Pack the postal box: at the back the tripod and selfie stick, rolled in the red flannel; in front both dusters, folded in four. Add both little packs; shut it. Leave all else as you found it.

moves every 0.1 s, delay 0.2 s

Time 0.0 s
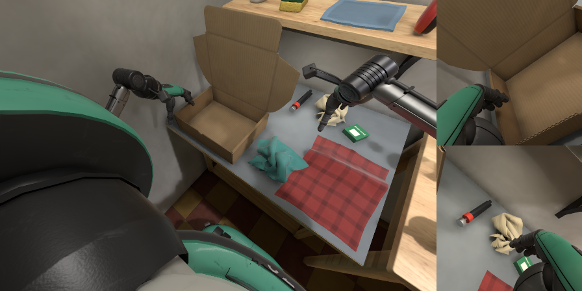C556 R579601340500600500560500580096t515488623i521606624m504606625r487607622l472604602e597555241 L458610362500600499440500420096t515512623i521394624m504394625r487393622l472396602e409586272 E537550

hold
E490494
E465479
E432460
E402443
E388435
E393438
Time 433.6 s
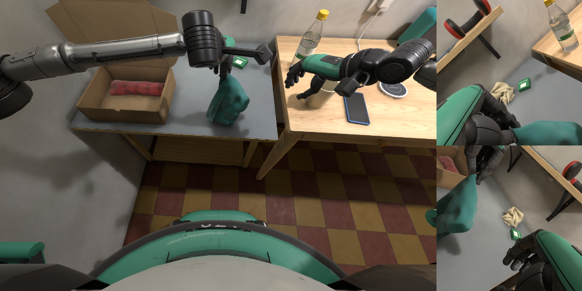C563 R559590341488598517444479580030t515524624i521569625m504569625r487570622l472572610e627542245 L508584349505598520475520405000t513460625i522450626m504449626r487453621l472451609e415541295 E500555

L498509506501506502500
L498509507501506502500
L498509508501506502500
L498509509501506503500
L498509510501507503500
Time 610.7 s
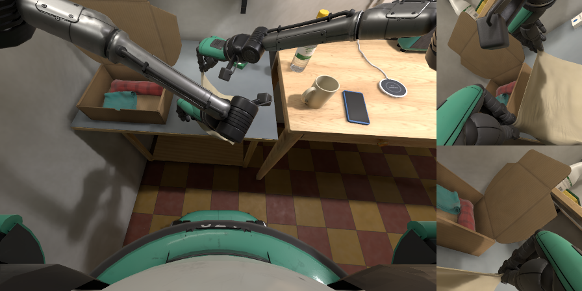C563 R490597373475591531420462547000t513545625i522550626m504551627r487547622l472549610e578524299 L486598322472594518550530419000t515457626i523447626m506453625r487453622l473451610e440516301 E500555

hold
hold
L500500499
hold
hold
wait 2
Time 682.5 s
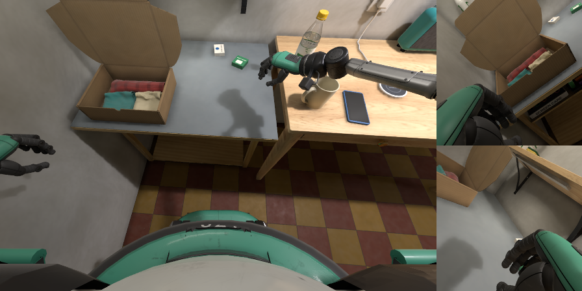C563 R545607371471593524431462562020t515529624i521564625m504564625r488565622l473567610e612543276 L393597290502597526493526404019t515470624i521436625m504436625r487436622l472434609e393517180 E500555

R478507482491496499500e495502505
R476508480489496497500e494501506
R475509477487496496500e493501508
R476510476487497495500e492501508 L500499500
R477511476487499493500e491501508
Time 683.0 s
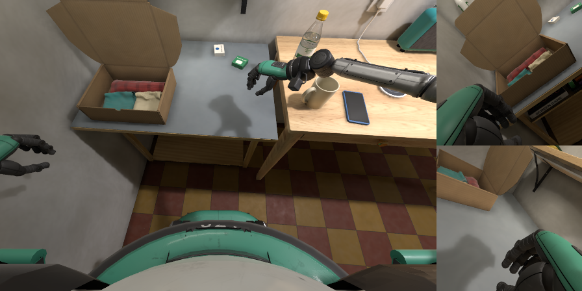C563 R534611361472596507426474562020t515529624i521564625m504564625r488565622l473567610e609544278 L393598290502597526493526404019t515470624i521436625m504436625r487436622l472434609e393517180 E500555

R479510476488501491500e490500509
R481510478489504489500e490500509
R483509481491506488500e489501510
R484508485493509488500e488501510
R486506490496511488500e488501510
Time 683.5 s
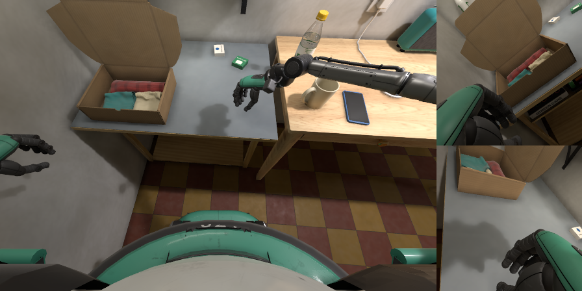C563 R523617348487598485426500567020t515529624i521564625m504564625r488565622l473567610e605544283 L393597290502597526493526404019t515470624i521436625m504436625r487436622l472434609e393517180 E500555

R487503495500514489500e488500509
R488500499504515490500e488500509
R489495504507517492500e488499508
R491494508509518494500e488499508
R492491511511518496500e489497508
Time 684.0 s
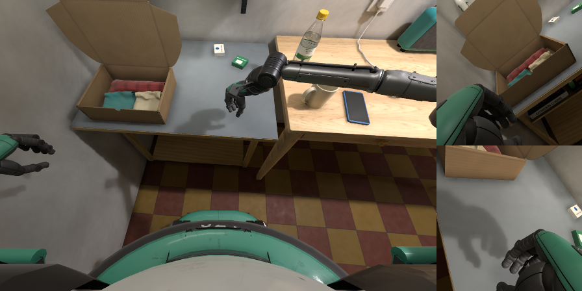C563 R517619345503599485445514582020t515529624i521564625m504564625r488565622l473567610e598544287 L393597290502597526493526404019t515470624i521436625m504436625r487436622l472434609e393517180 E500555

R493490513513518498500e490497507
R494487514514517500500e490497506
R493484514514515503500e491497506
R493484512513513504500e492498505
R492485510512511505500e493499504
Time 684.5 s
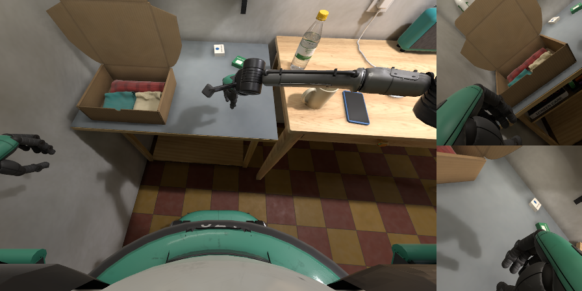C563 R513614352505600506475496597020t515529624i521564625m504564625r488565622l473567610e593544291 L393597290502597526493526404019t515470624i521436625m504436625r487436622l472434609e393517180 E500555

R493485509511508505500e494498503
R494489506509506504500e495499503
R496491504507505503500e496499502
R498495502504503502500
R499498501
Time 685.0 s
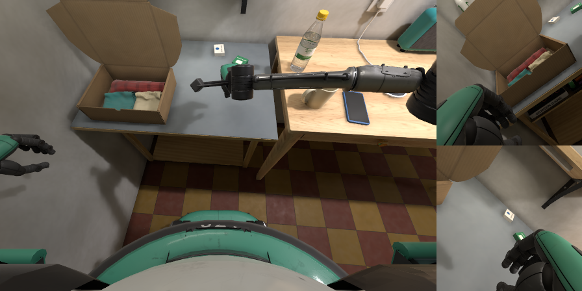C563 R509606358499597525493475597020t515529624i521564625m504564625r488565622l473567610e589542293 L393597290502597526493526404019t515470624i521436625m504436625r487436622l472434609e393517180 E500555

hold
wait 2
B503500500
R500499500 B508500500
B514500500
B521500499
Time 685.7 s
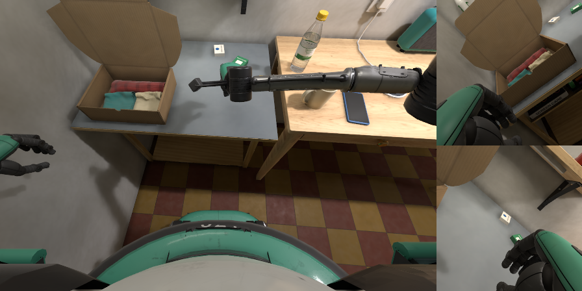C563 R508605359499596528495472596020t515529624i521564625m504564625r488565622l473567610e589543294 L393597290502597526493526404019t515470624i521436625m504436625r487436622l472434609e393517181 E500555

B527500499
B531500499
B535500499
B539500499
B542500499
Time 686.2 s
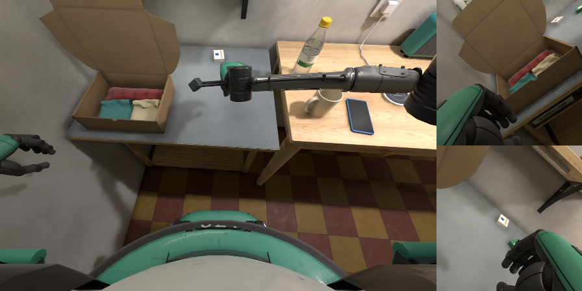C563 R508605358499596528495472596020t515529624i521564625m504564625r488565622l473567610e589542294 L393598290502597526493526404019t515470624i521436625m504436625r487436622l472434609e393517180 E500555

B544500499
B544500499
B544500499
B543500499
B540500499
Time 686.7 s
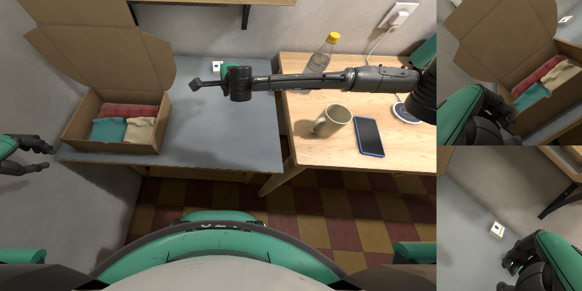C563 R508605358499596527495473596020t515529624i521564625m504564625r488565622l473567610e589542293 L393598290502597526493526404019t515470624i521436625m504436625r487436622l472434609e393517180 E500555

B537500499
B534500499
B529500499
B523500500
B518500500
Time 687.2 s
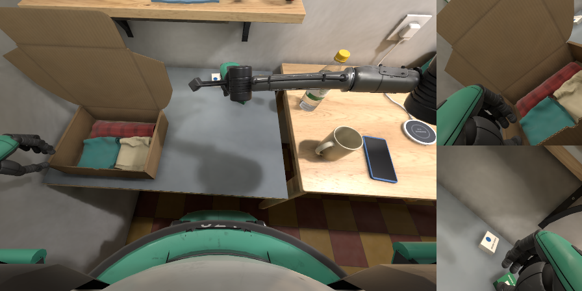C563 R508605358499596527495473596020t515529624i521564625m504564625r488565622l473567610e589542293 L393598290502597526493526404019t515470624i521436625m504436625r487436622l472434609e393517180 E500555

B512500500
hold
hold
hold
hold
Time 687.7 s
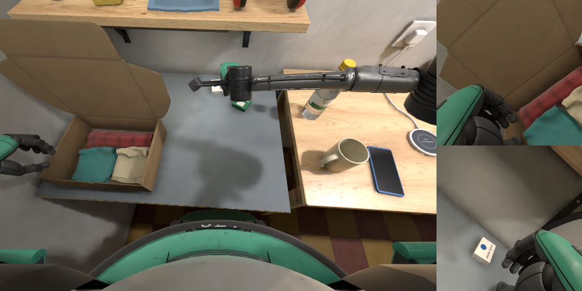C563 R508605358499596527495473596020t515529624i521564625m504564625r488565622l473567610e589542293 L393598289502597526493526404019t515470624i521436625m504436625r487436622l472434609e393517180 E500555

hold
hold
hold
hold
R499504503t500498500i500503500m500502500r500502500l500502500
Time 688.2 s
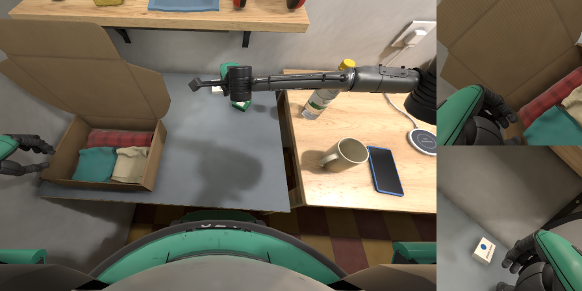C563 R508605358499596527495473596020t515529624i521564625m504564625r488565622l473567610e589542293 L393598290502597526493526404019t515470624i521436625m504436625r487436622l472434609e393517180 E500555

R499508507t500492500i500508500m500508500r500508500l500508500
R498510508499500500500t500487500i500513500m500513500r500513500l500512500
R498510508t500483500i500516500m500514500r500515500l501514500
R498509509499499500500t500482500i500518500m500516500r500514501l500515500
R498508509t500481500i500518500m500518500r500516500l500515498
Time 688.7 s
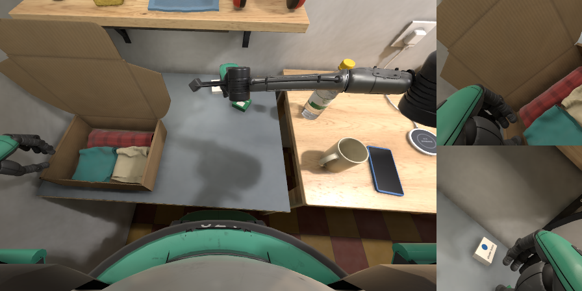C563 R508608361499596527495473596033t515523624i521571625m504571625r488572622l472574610e587544294 L393598290502597526493526404019t515470624i521436625m504436625r487436622l472434609e393517180 E500555

R498508509t500482500i500516500m500520500r500517499l500514496
R498508509t500486500i500513500m500515500r500515499l500512495
R498508509r500510500
R498507509499499500500r500505500
R498507509
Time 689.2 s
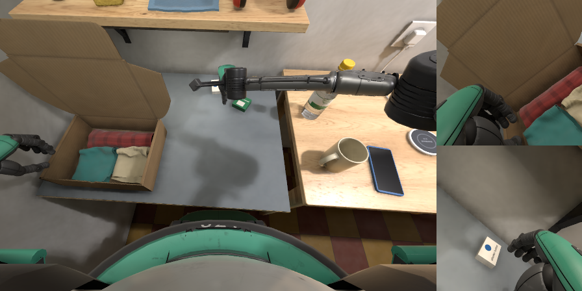C563 R507613366499597526494474596088t515495625i521598625m504598626r487597621l473597606e584546295 L393597290502597526493526404019t515470624i521436625m504436625r487436622l472434609e393517180 E500555

R498506509
R498506509e492500503
R498505510499500500500
R497505511
R497504511499500500500
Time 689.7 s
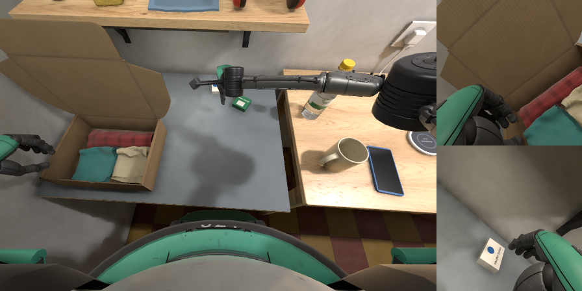C563 R505617371498597525493475597094t515492624i521601625m504601626r487602621l472601604e580548296 L393597290502597526493526404019t515470624i521436625m504436625r487436622l472434609e393517180 E500555

R497504511498500500500
R497504512498500500500
R496504513498500500500
R496504513498500500500
R496503513498500500500
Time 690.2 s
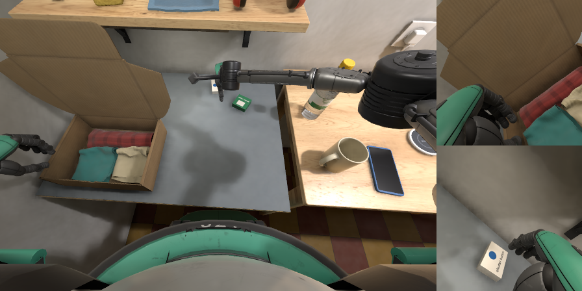C563 R504619377499598521493479597094t515492624i521601625m504601626r487602621l472601604e574548298 L393597290502597526493526404019t515470624i521436625m504436625r487436622l472434609e393517180 E500555

R497503513
R497503512499500500500
R497503512498500500500
R497503511498500500500
R497503510499500500500
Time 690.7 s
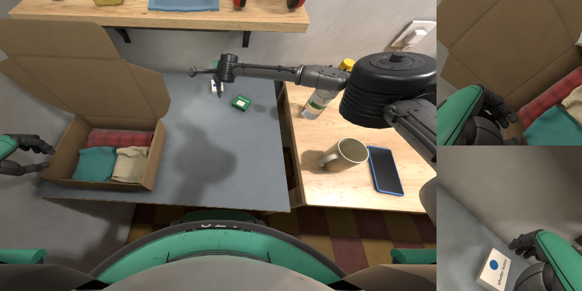C563 R502622384499598518493482598094t515492624i521601625m504601626r487602621l472601604e567550299 L393597290502597526493526404019t515470624i521436625m504436625r487436622l472434609e393517180 E500555

R498503508499500500500
R499503507498500500500
R499504506498500500500
R498504506498500500500
R499504505498500500500
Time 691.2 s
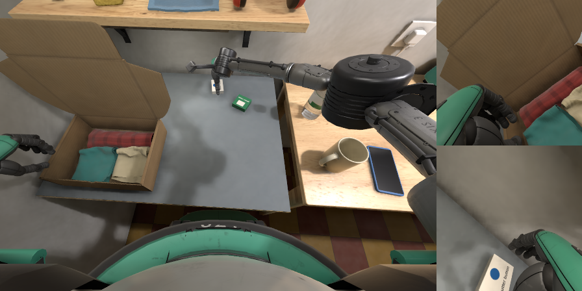C563 R501623388499599514493486599094t515492624i521601625m504601626r487602621l472601604e559551299 L393597290502597526493526404019t515470624i521436625m504436625r487436622l472434609e393517180 E500555

R499504504498500499500
R500504504498500499500
R499504504497500500500
R500504504497500500500
R500504502498499500500
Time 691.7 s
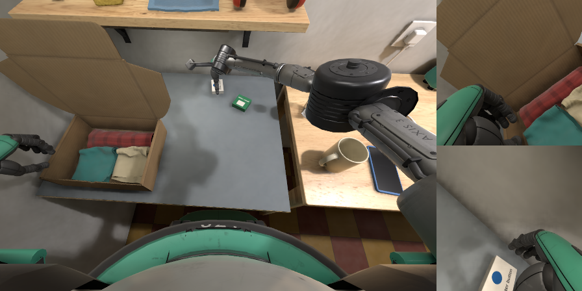C563 R500626391500600510492490599094t515492624i521601625m504601626r487602621l472601604e552552298 L393597290502597526493526404019t515470624i521436625m504436625r487436622l472434609e393517180 E500555

R500503501
hold
hold
hold
R500500500
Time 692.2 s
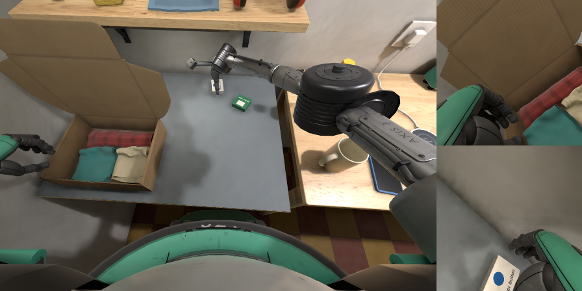C563 R500628392499600506492494599094t515492624i521601625m504601626r487602621l472601604e548553297 L393597290502597526493526404019t515470624i521436625m504436625r487436622l472434609e393517180 E500555

R500502500
R501503499499500500500
R501503499
R501503500
R500504500
R501504500499501500500
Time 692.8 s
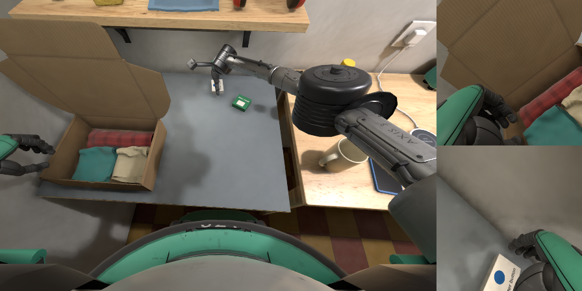C563 R500629392499600506491494599094t515492624i521601625m504601626r487602621l472601604e547554297 L393597290502597526493526404019t515470624i521436625m504436625r487436622l472434609e393517180 E500555

R500504499
R500504499
R501504500500500499500
R501502500
hold
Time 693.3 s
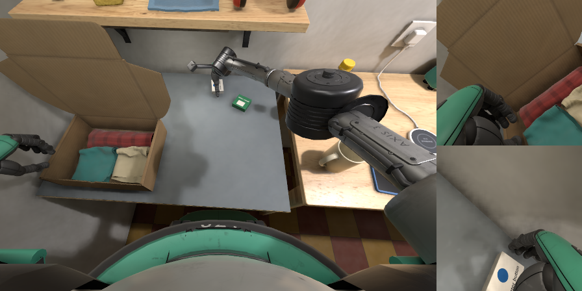C563 R500631392499600505492495600094t515492624i521601625m504601626r487602621l472601604e544555296 L393597290502597526493526404019t515470624i521436625m504436625r487436622l472434609e393517180 E500555

hold
Rt501502500i500497500m500498500r500497500l500498501
Rt500508500i500491500m500493500r500491500l500494503
R500500500t500511500i500488500m500489500r500488500l500491504
Rt500511500i500489500m500489500r500488500l500491504
Rt500510500i500496500m500490500r500495500l500491502
